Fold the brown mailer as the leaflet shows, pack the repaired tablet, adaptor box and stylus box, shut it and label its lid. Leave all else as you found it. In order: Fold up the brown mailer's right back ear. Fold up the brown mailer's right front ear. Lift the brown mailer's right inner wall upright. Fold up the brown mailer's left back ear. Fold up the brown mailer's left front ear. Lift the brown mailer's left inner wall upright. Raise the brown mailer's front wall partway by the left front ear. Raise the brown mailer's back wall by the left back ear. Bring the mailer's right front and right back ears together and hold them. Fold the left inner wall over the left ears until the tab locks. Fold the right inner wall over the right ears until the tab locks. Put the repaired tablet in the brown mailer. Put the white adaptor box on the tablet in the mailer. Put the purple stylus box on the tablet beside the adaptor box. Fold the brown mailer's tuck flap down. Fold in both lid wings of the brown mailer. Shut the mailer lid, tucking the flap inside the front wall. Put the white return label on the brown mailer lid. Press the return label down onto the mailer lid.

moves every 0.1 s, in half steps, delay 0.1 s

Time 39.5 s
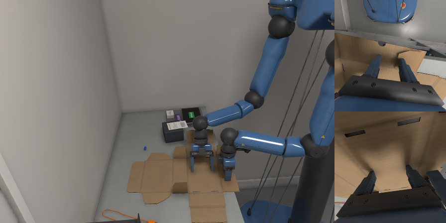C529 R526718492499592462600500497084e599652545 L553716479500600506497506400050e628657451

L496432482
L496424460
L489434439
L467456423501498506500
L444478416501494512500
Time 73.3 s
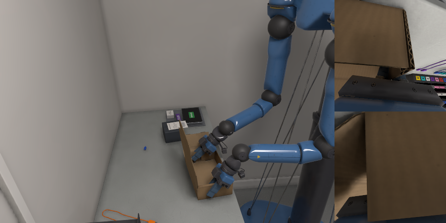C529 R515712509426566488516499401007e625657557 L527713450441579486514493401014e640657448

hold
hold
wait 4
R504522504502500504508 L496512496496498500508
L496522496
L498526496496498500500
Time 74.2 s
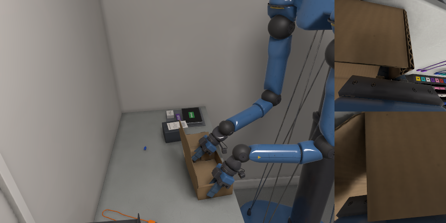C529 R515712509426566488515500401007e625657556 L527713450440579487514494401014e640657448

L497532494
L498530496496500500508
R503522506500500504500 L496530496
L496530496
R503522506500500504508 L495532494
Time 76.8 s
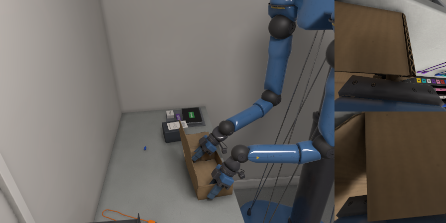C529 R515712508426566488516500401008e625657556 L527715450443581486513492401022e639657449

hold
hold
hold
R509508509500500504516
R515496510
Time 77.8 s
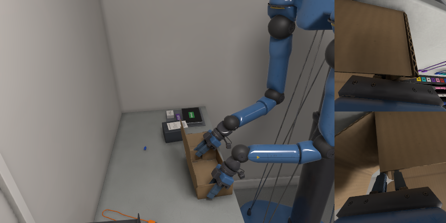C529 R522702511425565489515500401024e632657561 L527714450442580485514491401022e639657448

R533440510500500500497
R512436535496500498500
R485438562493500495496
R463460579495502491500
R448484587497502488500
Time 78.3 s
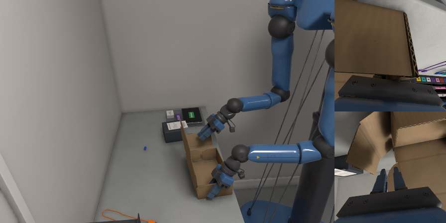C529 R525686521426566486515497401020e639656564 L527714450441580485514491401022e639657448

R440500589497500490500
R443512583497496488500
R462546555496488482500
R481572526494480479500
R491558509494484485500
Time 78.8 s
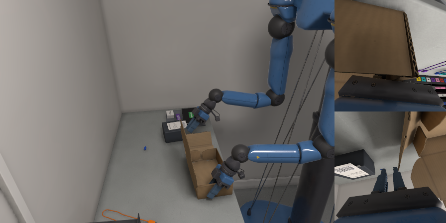C529 R513694541439576476523488403020e627657557 L527714450442580485514491401022e639657448

R496528502497494492500
R498512500500498496500
hold
hold
hold
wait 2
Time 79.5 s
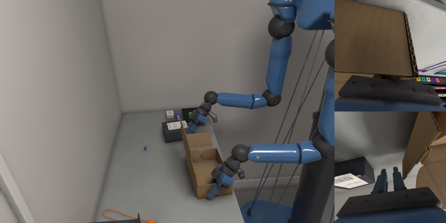C529 R512697541443578473526486404020e625657557 L527714450442580485514491401022e639657448

R496504498
hold
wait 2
R506508467490494497529
R515512434477486497540
R512508426473482497500
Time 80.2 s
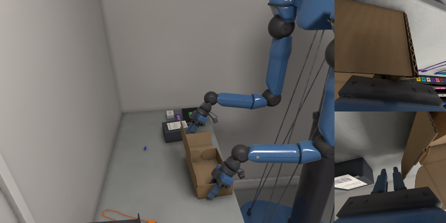C529 R514698536445577467529481406020e626657557 L527714450442580485514491401022e639657448

R504502431473482497537
R501502436475482495500
R501504437479482494506
R501506436481482496500
R502508433484484498486
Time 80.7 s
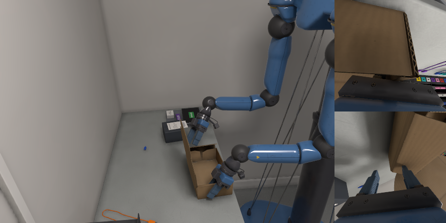C529 R515698520453569444541461418064e622657557 L527714450442580485514491401022e639657448

R503512439490492499500
R504518449500498500478
R505526469512508501500
R507532489524518501486
R509534495530524501500
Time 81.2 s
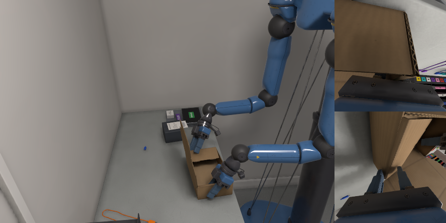C529 R516702507453567443542460419035e622657556 L527714450442580485514491401022e639657448

R516534496532524500490
R512532501532524500490
R510528501530524499485
R506528503526520499500
R508530503522516497500
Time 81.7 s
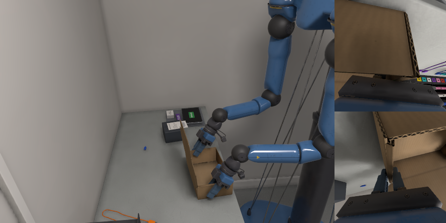C529 R517706509440577479521489403015e624657556 L527714450441580485513491401022e639657448

R509538505516510496500
R507542507511508495493
R505538509516506496493
R505540511522502497494
R505538509516500496493
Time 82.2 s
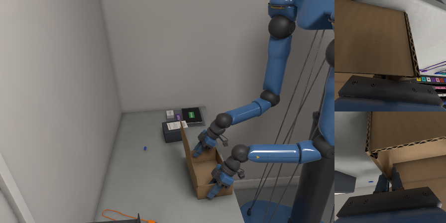C529 R518708510437578495513504401013e622657554 L527714450441580485514491401022e639657448

R505536509507502495493
hold
hold
hold
hold
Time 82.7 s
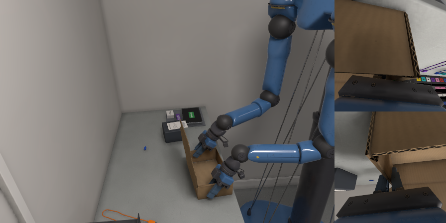C529 R518708510437577497513507401013e621657554 L527714450442580485514491401022e639657448

hold
hold
hold
hold
R505534507506502495510
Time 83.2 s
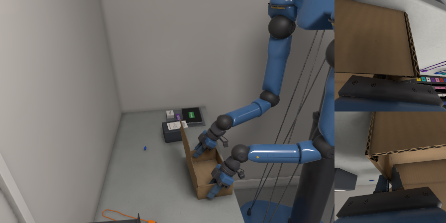C529 R518708510437577497513507401013e621657554 L527714450442580485514491401022e639657448

R505534507506502495506
hold
R501528508504500498492
R494504503502500500477
R496502502
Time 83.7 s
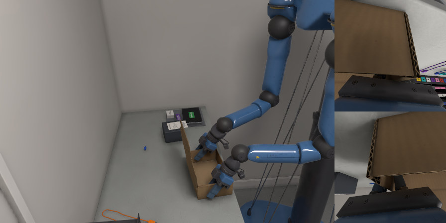C529 R519713511438579498513508401023e622657554 L527715450442580485514491401022e639657448

hold
hold
hold
hold
hold
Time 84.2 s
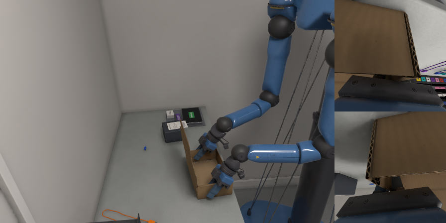C529 R519713511439579497513507401014e622657554 L527714450442580484514491401022e639657448

hold
hold
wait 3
R496512502504500502508
R496522502502500502500
R496528502
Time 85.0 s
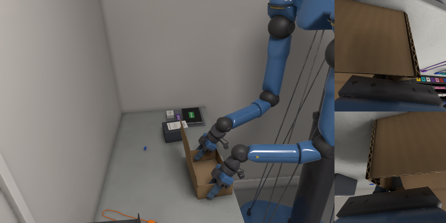C529 R519713511439579496513506401014e622657555 L527714450442580484514491401022e639657448

R496534504
R496536504506502499500 L497518494
R494532503504502502508
R494530503
R494530503
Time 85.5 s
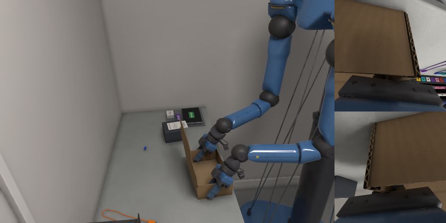C529 R519715511440580497513506401016e621657554 L527714450441580484514491401022e639657449

R494532503
R494532503503500506500
hold
R492532503
R492532503
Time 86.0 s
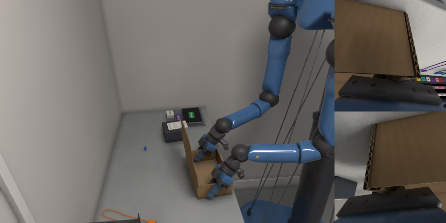C529 R519715511441581497513506401016e620657554 L527714450441580484514491401022e639657449

R492534503
hold
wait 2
R492534503505500507510
R493534505505500509506
R493534505505500509500
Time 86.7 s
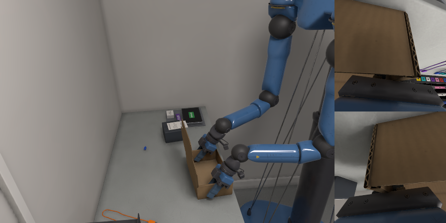C529 R519715511441581498514507401024e620657554 L527714450441579484514491401022e639657448

hold
R492534503
R492532503
R493524505
R493514505
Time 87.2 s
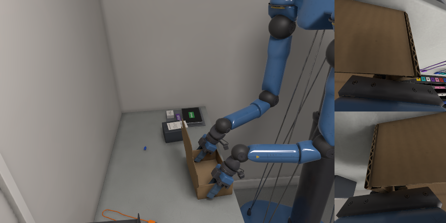C529 R519715511442581498515508401022e620657553 L527714450441579484514491401022e639657448

R493512505
hold
hold
hold
hold
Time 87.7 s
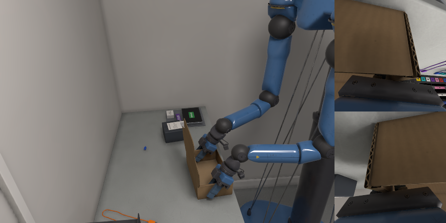C529 R519715511440580498514509401022e621657554 L527714450442580484514491401022e639657448

R494506501494502505518 L496508498504502504508
R496494498488502503500 L496498502509504505500
R496478496488502503500 L494496501507502507500
R500460498488502503500 L500496498
R529436509479504506503 L522490499
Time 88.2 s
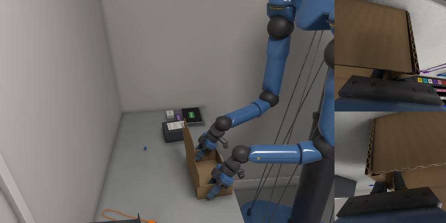C529 R519710510440580492513500401022e623657555 L526714451440579489513496401030e641657448

R555418524469506508500 L543480503502500502500
R558416546466510506500 L553474508
R544424565466518506500 L553474508502500502500
R514452589468530502500 L551476506504500502500
R484478607471538497500 L545478507504500500470
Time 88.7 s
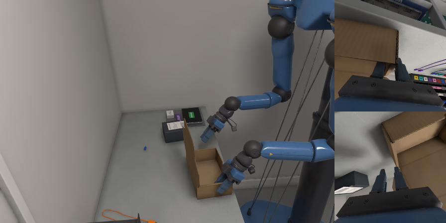C529 R530691522434572479502473404025e641656563 L539708452439579491513498401030e651655447

R471490616471540495500 L527488503
R469492618471542497500
R469494618472542501500
R469494618472540503500
R472492620472538505500
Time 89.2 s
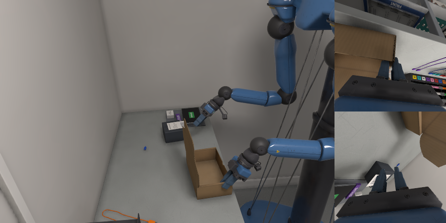C529 R523688554429568485468449421025e645655556 L543705453439579492513499401013e658654445

R472492620473536507500 L500504500
R472494620473534507500 L500512500
R474496620473532507500 L500518500
R481508619473532507500 L500520500
R493524616472532505500
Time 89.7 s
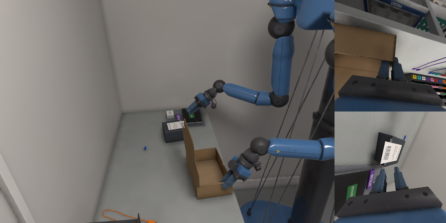C529 R516686587421560491451428451025e633657552 L543705453439579492513500401013e658654445

R505538610470530505500
R514544607468530504500
R518544601468528504500
R516540589470526505500
R509528557480518502500
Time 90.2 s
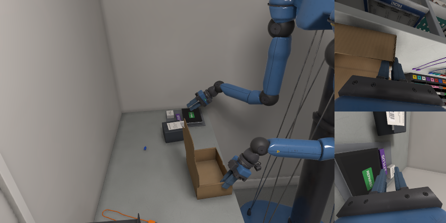C529 R519697616416554496446416490025e623657559 L543705453439579492513500401013e658654445

R503512526492508501500
R499504506
hold
hold
hold
hold
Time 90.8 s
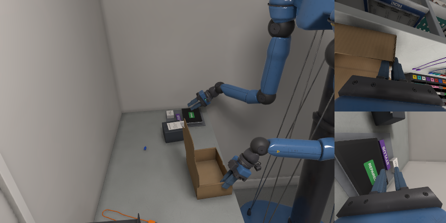C529 R521699622415553498447415498025e620657562 L543705453439579492513500401013e658654445

hold
R498500498
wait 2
R474512499499500492500
R450524500500500486500
R440528501500500484500
R442528503500500484500
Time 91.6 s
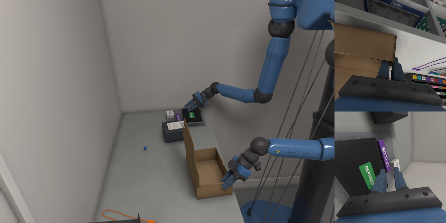C529 R514702622419558498442419498025e617656565 L543705453439578492513500401013e658654445

R442526501502500484500
R446526500500500486500
R468526500
R490524499
R508516499502500498500
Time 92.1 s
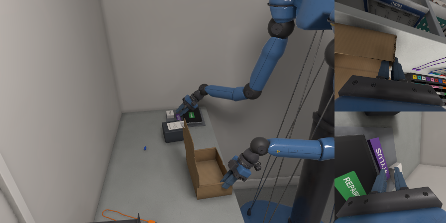C529 R502710622426567498433425498025e605653573 L543705453439579492513500401013e658654445

R520506500
R524502499500500500500
R524500499
R524500499
R520500502
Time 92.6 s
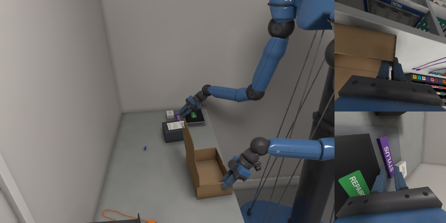C529 R508711622426567498433426498025e608654571 L543705453439579492513500401013e658654445

R510488501
R506478499500500502500
R536482500500500516500
R573488502499500530500
R593492501498500536500
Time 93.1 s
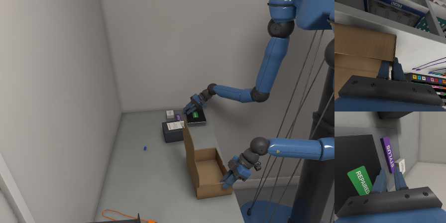C529 R519707623418558498442418498025e618656565 L543705453439579492513499401013e658654445

R595492501498500538500
R593494503500500538500
R589498504500500538500
R575514501498500536500
R559528501498500532500
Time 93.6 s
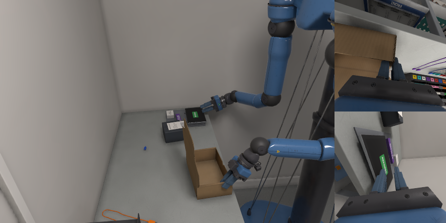C529 R542706624404528497472404499025e625657557 L543705453439579492513500401013e658654445

R534522502500500520500
R512510501501500510500
R502504498
hold
hold
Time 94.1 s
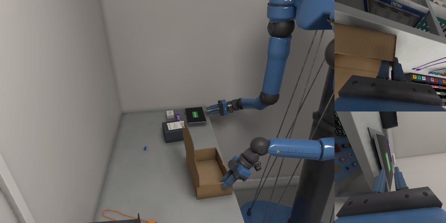C529 R549709624401515497485401499025e624657561 L543705453439579492513500401013e658654445

R488520499
R478534499
R472524499
R470508499
R470500497
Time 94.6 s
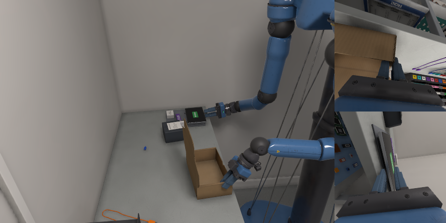C529 R545714624401515497485401499025e623657565 L543705453439579492513499401013e658654445

R471500497
R482502498
hold
hold
R498502498500500500476
hold
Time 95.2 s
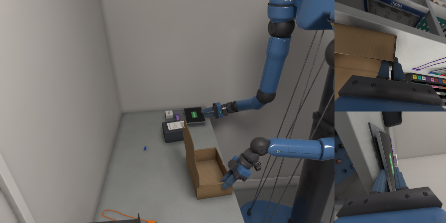C529 R541714624401515497485401499025e621657566 L543705453439579492513500401013e658654445

hold
R496500500
hold
hold
R498502498500500498500
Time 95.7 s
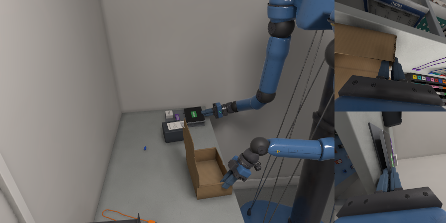C529 R541714623401514497486401499009e621657566 L543705453439579492513500401013e658654445

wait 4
R498502500
hold
hold
R488466497501498490500
R477430495502498482500
R470418485502498482500
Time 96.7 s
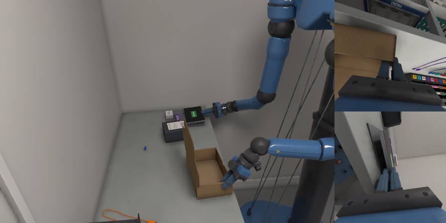C529 R539709623402520496480402499009e624657560 L543705453439579492513499401013e658654445

R463412478502498486500
R456414469502498484500
R451422461502498484500
R446430454502498484500
R446434448502498484500
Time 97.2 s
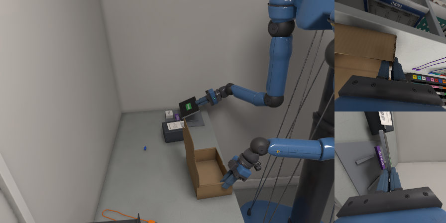C529 R530689617407537495463407497009e628657553 L543705453439579492513500401013e658654445

R452442437500498484500
R462448428500498484500
R475456418502496482500
R488464411502496480500
R499472405499498478500
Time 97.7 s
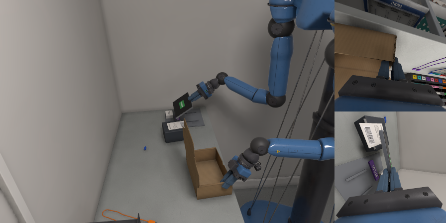C529 R519674598416554495446416494009e630657553 L543705453439579492513500401013e658654445

R505478405499498478500
R509482402501496478500
R509484402501496478500
R509484402499496476500
R507486403499496476500
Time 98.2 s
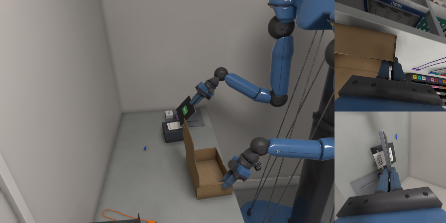C529 R521668572431572495428431491009e632657555 L543705453439579492513500401013e658654445

R505488401501494478500
R504490399501494478500
R506494399498496484500
R511502400
R511506402
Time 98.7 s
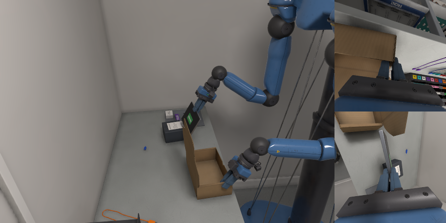C529 R524665545448585494416447489009e622657556 L543705453439579492513500401013e658654445

R511508402
R509508400
R507508401500500500500
R507506401
R507508401
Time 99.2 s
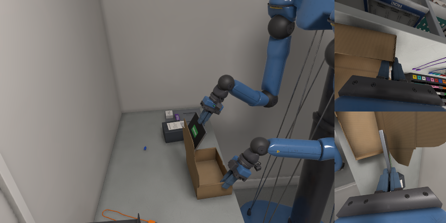C529 R527667518448585494416447489009e619657553 L543705453439579492513500401013e658654445

R507508401
R509508400
R507506407
R506506413
R503504439
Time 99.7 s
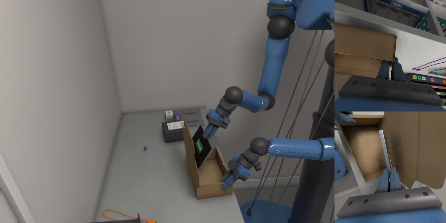C529 R530670491448585494416448489009e612655544 L543705453439579492513500401013e658654445

R501500470
R499500490
hold
hold
hold
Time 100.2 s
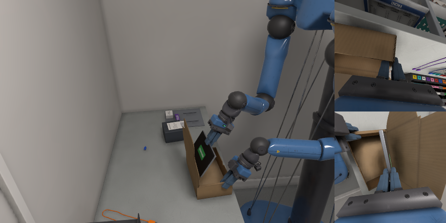C529 R531670482448585493416448489009e610654539 L543705453439579492513500401013e658654445

R494526499
R490554499
R490564499
R490562499
R492562499
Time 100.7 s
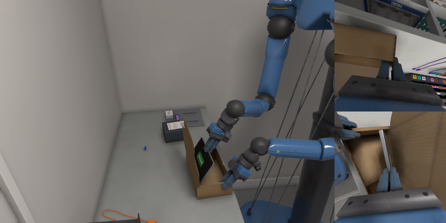C529 R529682482448585494416448489009e611655541 L543705453439579492513500401013e658654445

R492560499
R494544499
R494526499
R496518498
R494518499500502500531
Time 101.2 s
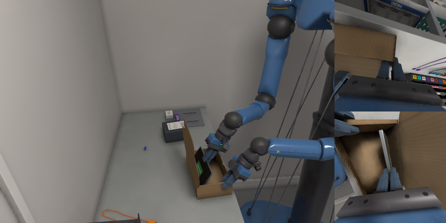C529 R528694482448585493416448489009e612655543 L543705453439579492513500401013e658654445

R494512499
R490508499500500498540
R486504500500500498540 L502520498500500498500
R486496498500500500540
R488494497500500500540
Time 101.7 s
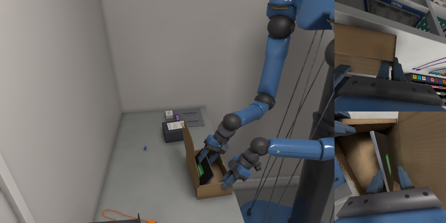C529 R526695481448585493416447490049e612655542 L543705453438578492513500401013e658654445

R490494499500500500538
R488498499
R486502498502500498500
R496514498503500490500
R508526499502500480500
